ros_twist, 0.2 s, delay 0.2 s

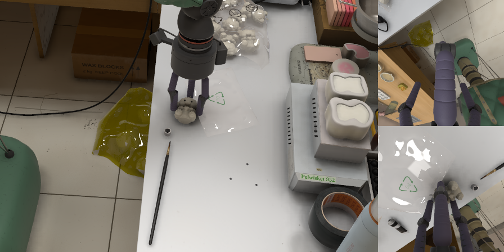R 701 -79 19, -2 -12 -99, -14 -98 12, 46. L 479 123 210, 0 0 -100, 0 -100 0, 102. Camera 668 -798 838, 3 63 -78, 100 3 7

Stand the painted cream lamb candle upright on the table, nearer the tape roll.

right_twist: {linear: {x: 0.000, y: -0.005, z: 0.040}, angular: {x: 0.08, y: -0.02, z: 0.00}}
right_gripper: {position: 0.040}
left_twist: {linear: {x: 0.000, y: 0.000, z: 0.000}, angular: {x: 0.00, y: 0.00, z: 0.00}}
left_gripper: {position: 0.102}
